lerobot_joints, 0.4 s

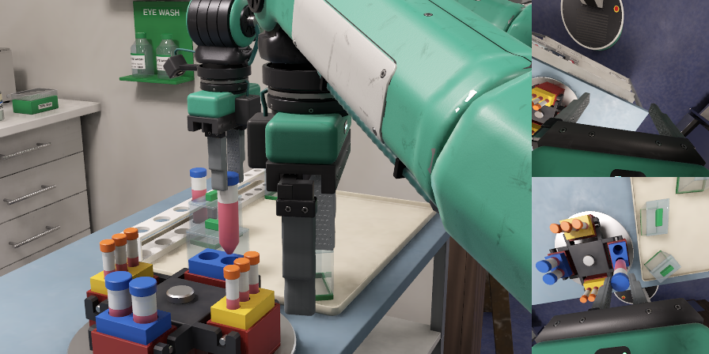R joints 112 28 -104 103 -73 82 89, 551 -78 1075, 0 0 -100, -30 -95 0, 31. L joints 106 75 -81 133 -69 105 -118, 379 328 1133, 0 0 -100, 0 100 0, 110. Torso joints 641. Base. Camera 306 843 1354, 20 -94 -28, -98 -20 -2
{"right_j1.pos": 111.5, "right_j2.pos": 27.9, "right_j3.pos": -104.4, "right_j4.pos": 102.7, "right_j5.pos": -72.7, "right_j6.pos": 82.3, "right_j7.pos": 88.7, "right_grip.pos": 28, "left_j1.pos": 106.4, "left_j2.pos": 74.6, "left_j3.pos": -80.6, "left_j4.pos": 133.0, "left_j5.pos": -69.1, "left_j6.pos": 105.1, "left_j7.pos": -118.5, "left_grip.pos": 100, "t1.pos": 640.9, "forward.pos": 0.0, "left.pos": 0.0, "turn_left.pos": 0.0}

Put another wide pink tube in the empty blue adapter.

{"right_j1.pos": 109.7, "right_j2.pos": 27.9, "right_j3.pos": -105.2, "right_j4.pos": 103.1, "right_j5.pos": -74.0, "right_j6.pos": 80.7, "right_j7.pos": 89.0, "right_grip.pos": 19, "left_j1.pos": 106.4, "left_j2.pos": 74.6, "left_j3.pos": -80.6, "left_j4.pos": 133.0, "left_j5.pos": -69.1, "left_j6.pos": 105.1, "left_j7.pos": -118.5, "left_grip.pos": 100, "t1.pos": 640.9, "forward.pos": 0.0, "left.pos": 0.0, "turn_left.pos": 0.0}
